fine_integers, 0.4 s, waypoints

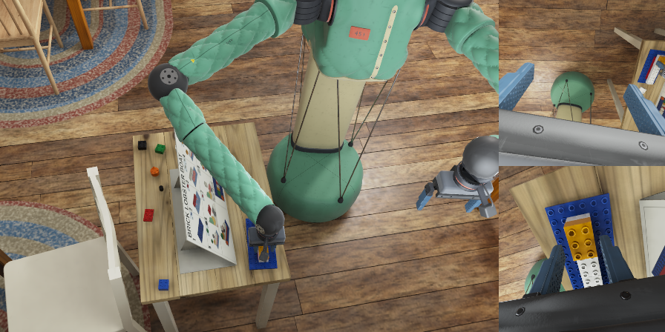R 779 -331 80, 0 0 -100, 11 -99 0, 43. L 836 77 524, 0 0 -100, 0 -100 0, 110. Base. Camera 1369 -427 1467, -55 2 -84, -3 100 5
77874,-33061,7991,-31362,-1809,-22,4335,83617,7676,52448,-31391,-3,25,11000,0,0,0

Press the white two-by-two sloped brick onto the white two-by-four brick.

71665,-33733,10486,-30462,-7591,-43,5034,83620,7660,52415,-31385,-5,18,11000,0,1,2
